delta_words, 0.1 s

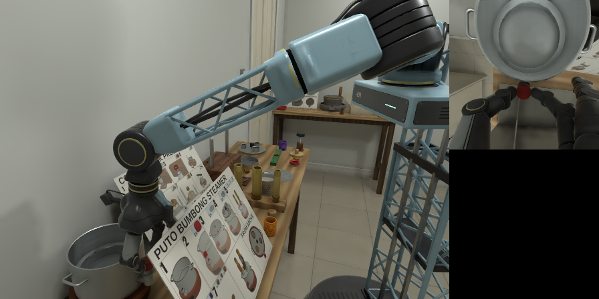R -185 447 518, -9 100 3, 30 0 95, 25, tips 0 -26 175, 30 100 175, 0 22 178, -30 100 175. Base. Camera 605, 0 34 94, 100 1 0

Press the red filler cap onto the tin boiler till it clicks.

R down 4 away 1 close 16t500512496i500500500m500483495r500500500 B500500500
